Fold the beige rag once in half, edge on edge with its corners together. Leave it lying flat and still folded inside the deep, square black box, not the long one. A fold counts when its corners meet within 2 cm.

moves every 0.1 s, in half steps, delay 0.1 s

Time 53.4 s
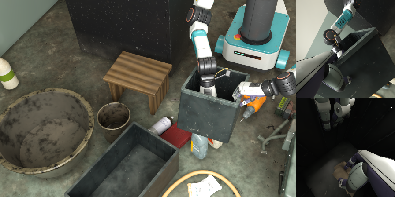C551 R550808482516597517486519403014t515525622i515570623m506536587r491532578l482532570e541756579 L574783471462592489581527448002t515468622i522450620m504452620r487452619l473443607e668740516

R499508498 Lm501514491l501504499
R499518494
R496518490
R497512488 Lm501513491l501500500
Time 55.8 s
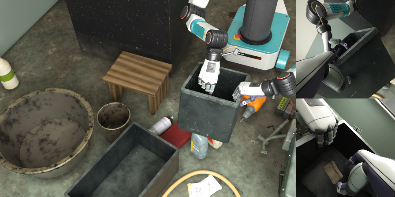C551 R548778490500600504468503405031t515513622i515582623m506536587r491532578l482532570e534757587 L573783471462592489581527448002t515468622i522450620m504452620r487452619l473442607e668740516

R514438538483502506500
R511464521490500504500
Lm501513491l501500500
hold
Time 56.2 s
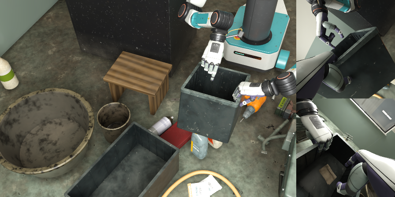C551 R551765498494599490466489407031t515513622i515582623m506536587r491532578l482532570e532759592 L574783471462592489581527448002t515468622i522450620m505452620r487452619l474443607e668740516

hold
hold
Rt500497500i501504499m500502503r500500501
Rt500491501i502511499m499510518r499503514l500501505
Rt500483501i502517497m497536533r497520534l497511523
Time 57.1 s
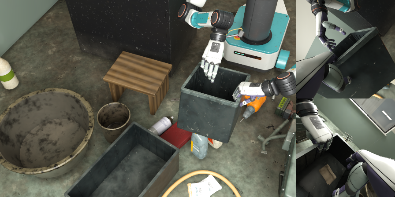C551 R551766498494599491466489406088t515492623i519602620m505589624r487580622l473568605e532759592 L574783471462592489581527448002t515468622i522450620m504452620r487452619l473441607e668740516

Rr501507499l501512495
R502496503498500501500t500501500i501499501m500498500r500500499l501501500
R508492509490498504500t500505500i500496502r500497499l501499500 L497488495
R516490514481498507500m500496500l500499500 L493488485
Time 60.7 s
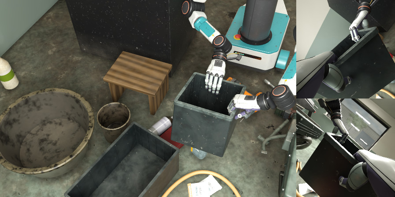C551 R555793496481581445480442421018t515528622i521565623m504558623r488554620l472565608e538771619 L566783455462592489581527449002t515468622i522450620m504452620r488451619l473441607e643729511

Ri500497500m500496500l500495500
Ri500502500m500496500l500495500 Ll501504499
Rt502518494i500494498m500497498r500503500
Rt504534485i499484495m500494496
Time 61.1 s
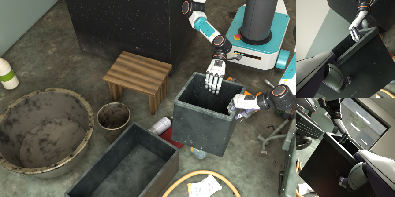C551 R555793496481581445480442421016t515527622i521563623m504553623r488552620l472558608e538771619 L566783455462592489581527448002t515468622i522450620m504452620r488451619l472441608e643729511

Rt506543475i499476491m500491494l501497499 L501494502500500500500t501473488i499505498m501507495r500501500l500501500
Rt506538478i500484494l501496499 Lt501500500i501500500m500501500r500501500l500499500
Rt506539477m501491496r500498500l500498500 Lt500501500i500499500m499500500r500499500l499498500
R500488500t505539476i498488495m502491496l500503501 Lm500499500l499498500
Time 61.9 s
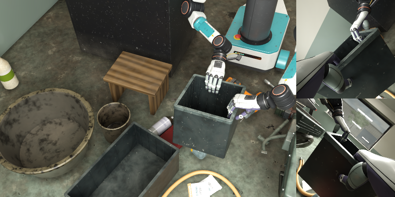C551 R555794496482584448478446419002t517533622i520552620m504548620r488553620l473556607e537771618 L566783455462592489581527449009t515473623i522448620m504450621r487449619l472439608e643729511

Rl501499500 Lt500503499i499486502m500486501r500487501l500490500
Lt500506500i499487502m500486502r500486500l500489499
Lt500509500i500489500m500487501r500486500l500488499
Rt502541475i499491497 Lt500509501i500490500m500488501r500488499l500490498
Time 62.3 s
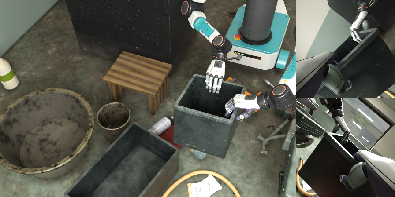C551 R555794496483584449479446419003t517532622i521552620m505548620r488553620l474556607e537771618 L566783455462592489581527448027t515476621i521434623m504436622r487435620l472427608e643729511

Lt500509500i500490499m500488500r500489500l500491498
Lt500505500l500493498
Lt500501500r500496500l500497499
Lt500499500
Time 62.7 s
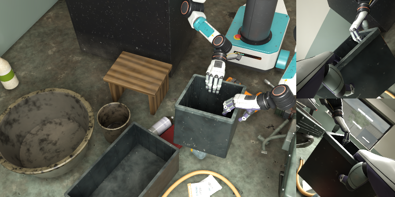C551 R555794496483584449479446419003t517532622i521552620m505548620r488553620l474556607e537771618 L566783455462592489581527448050t515487622i521422623m504421623r487421620l472415606e643729511

Lt500498500l500502500
Lt500499500l500502501
Rl501498500 Ll500502501
Ll500502501
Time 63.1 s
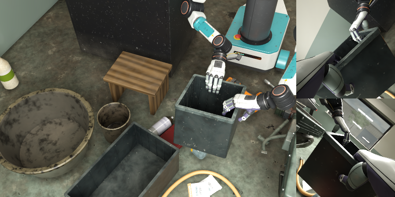C551 R555794496483584449479446419003t517532622i521552620m505548620r488553620l474556607e537771618 L566783455462592489581527448050t515485622i521420623m504420623r487420620l472416606e643729511

hold
hold
L503482505
Rt501542475i499492497l502498500 L507454512
L512426519
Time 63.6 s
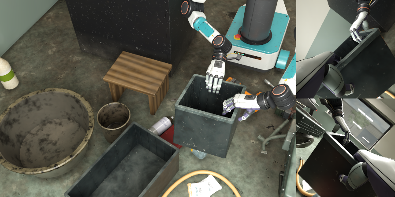C551 R555794496483584449479446419003t517532622i521552620m505548620r488553620l474555607e537771618 L566782456462592489581527448050t515485622i521420623m504420623r487420620l472418606e645729511

L515408524
R494486499 L519402526501500502500
R484486493490502504500l500499500 L524402527505498504500
R469484484490504504500 L532416525511492507500
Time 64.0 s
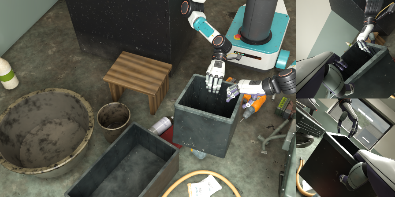C551 R554794496483584449479446419003t516532622i520552620m505548620r488553620l475554607e537771618 L569764460462592489581527449050t515485622i521420623m504420623r487420620l472418606e659728509

R455482477490506504500 L542438521520484509500
R440478469490508504500 L547462518524480511500
R427478463493508504500e480484475 L545478515525478513500
R421484460493510504500e476482470 L545490512525478513500
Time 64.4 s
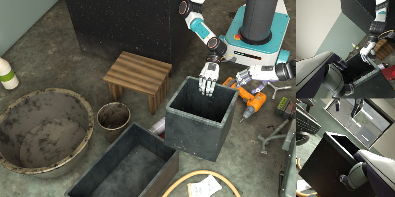C551 R545793491481585451475447419003t516532622i520552620m505548620r488553620l474555607e534768613 L577750465458590496584538461050t515485622i521420623m504420623r487420620l472418606e673729510

R418488459492510503500 L548498512526480512500
R421488460494508501500 L547500511524482511500
R421494460497506502500 L539502509517484508500
R422504462495506503500i500493498m500492495l500499500 L526502507510490505500
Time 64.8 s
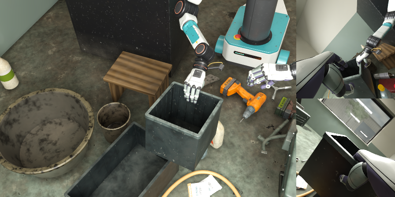C551 R527793482479587455469451419003t516532622i520552620m505548620r488553620l474554607e528763605 L587750468450586505585550483050t515485622i521420623m504420623r487420620l472418606e686733515

R420514463494506501500
R427516466496506500500
R439512470494504501500t502541475i500490496l500498500 L501496502
R455508477493502504500
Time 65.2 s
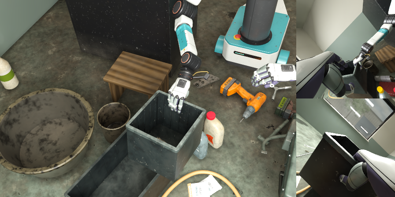C551 R510798473480590460464456418004t515533622i520555621m503548620r488552619l474554607e525757595 L590750468447585507584553489050t515485622i521420623m504420623r487420620l472418606e690734517

R466502484493502504500
R479496489i501494498l501498499
hold
hold
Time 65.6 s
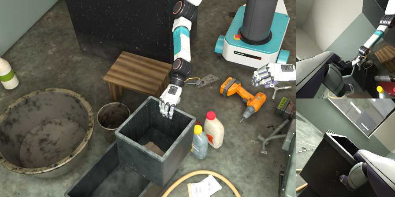C551 R502802470481591463462458418003t515532622i520553620m503548620r488552619l473553607e526753588 L590750468448585507584553489050t515485622i521420623m504420623r487420620l472418606e690734517

Rm502491495l499504501
hold
Ri499495498m501491494
hold
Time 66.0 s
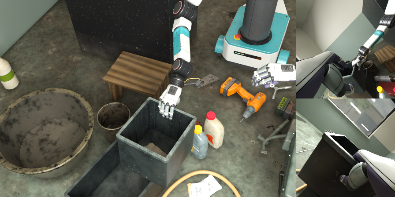C551 R502802469481591462462458418003t515532622i522553620m506548621r488552619l473556607e526753588 L590750468448585507584553489050t515485622i521420623m504420623r487420620l472418606e690734517

R499484498m498492495l501498500
R499482498
hold
Rl501496499
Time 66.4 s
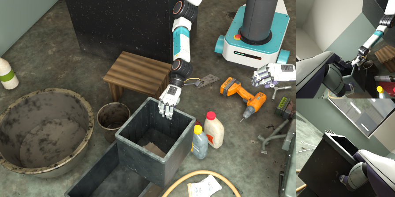C551 R502801469481591462462458418004t515532622i521553620m507548620r488552619l473557607e526753588 L590750468448585507584553489050t515485622i521420623m504420623r487420620l472418606e690734517

R499488503488500507500
hold
R500486500m498491495l501500500
R499488498490500504500
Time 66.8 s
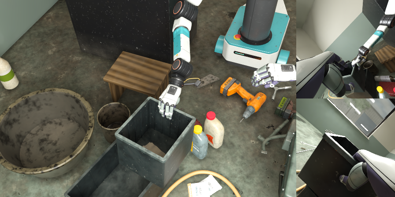C551 R502801469480590461463457418004t515532622i521553620m507548620r488552619l474554607e526753589 L590750468448585507584553489050t515485622i521420623m504420623r487420620l472418606e690734517

R497494495494500501500
R496500493496500500500t504542474l501497499
R495502492497500499500
R495502492497500499500l500498500
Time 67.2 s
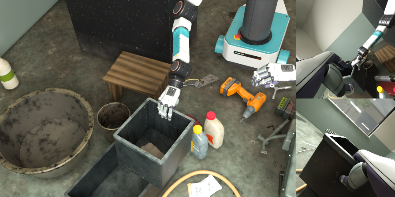C551 R501803468482591463461459417004t514532622i521554620m503548620r488552619l474555607e526751586 L590750468448585507584553489050t515485622i521420623m504420623r487420620l472418606e690734517

R494506494497500502500i499493498l499501500
R493506497495500503500
R497504499m502491494l500498499
R502500499i500491497l500496499
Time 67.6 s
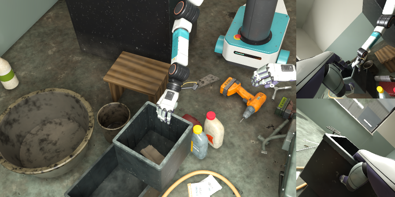C551 R499807467485593467460464416004t514532622i520555621m503548620r488552619l473556607e527749582 L590750468448585507584553489050t515485622i521420623m504420623r487420620l472418606e690734517

R502498499l500498500
R500496500490500506500l500501500
Ri500494498l501500500
Rl502495499
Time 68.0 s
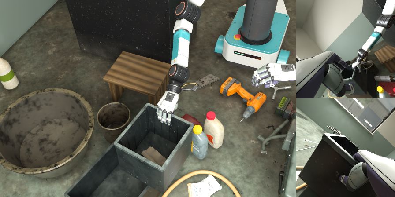C551 R500808466485593467460464416004t514532622i521553620m505548620r488552619l472555607e528749581 L590750468448585507584553489050t515485622i521420623m504420623r487420620l472418606e690734517

hold
hold
R496494500492500503500
R492494495496500500500l501499500
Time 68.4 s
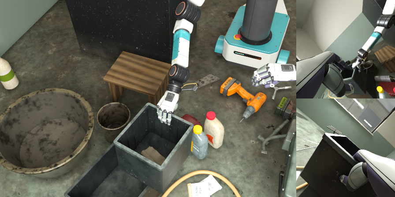C551 R500809467485593467460464416003t514533621i521553620m505548620r488552619l473552607e528749581 L590750469448585507584553489050t515485622i521420623m504420623r487420620l472418606e690734517

R492492491498502501500
R495492492498502501500
R497492495496500500500
Rt505541474m500489493
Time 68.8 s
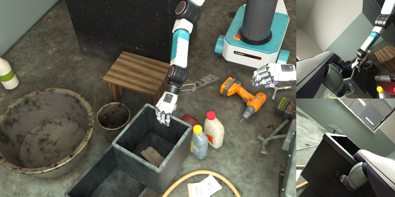C551 R499808465488595470459468415003t514533621i521553621m505548620r488552619l473552607e528746578 L590750469448585507584553489050t515485622i521420623m504420623r487420620l472418606e690734517

hold
hold
R499500498497500502500t502529486i499495499m500493496
Rt500507498i500499500m500498499
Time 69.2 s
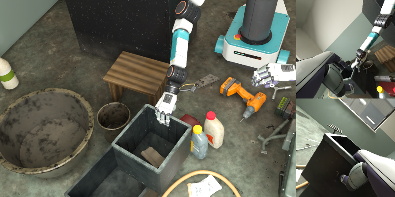C551 R499808465488595471459469414003t514533621i521554621m505548620r488552619l473552607e528745577 L590750469448585507584553489050t515485622i521420623m504420623r487420620l472418606e690734517

Rt500499500i501500500m500501500l500501500
Ri500499500r500501500
Rt500501499i500499500m500502500r500502500l500502500
Ri499500500r500502500l500502500
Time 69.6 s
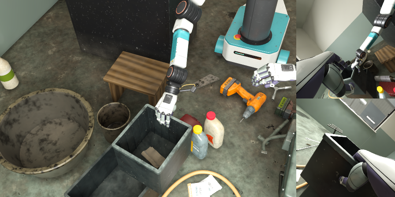C551 R499808465489595471459469414009t514529622i522556621m505549620r488553619l473552607e529745576 L590750469448585507584553489050t515485622i521420623m504420623r487420620l472418606e690734517

Rt500500499i500503500m500504500r500504500l500504501
Rt500498499i500509501m500511501r500510500l499508501
Rt500496500i500514501m500514502l498514501
Rt501493501i500517500m500515502r500510500l500515500
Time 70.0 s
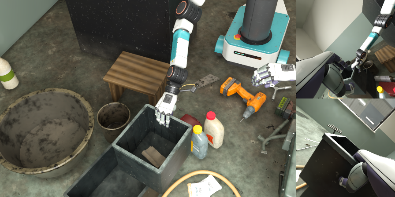C551 R499809465488595470459468415015t514527621i521560622m505555621r488558620l473557607e529745577 L590750469447585507584553489050t515485622i521420623m504420623r487420620l472418606e690734517

Rt501492501m499514501r500510500l500512500
Rt500491500i500509500m499514500r500511500l500513499
Rt500491500i500508501m499513500r500512500l500512498
Rt500490500i500510501m500512500r500514500l500511498
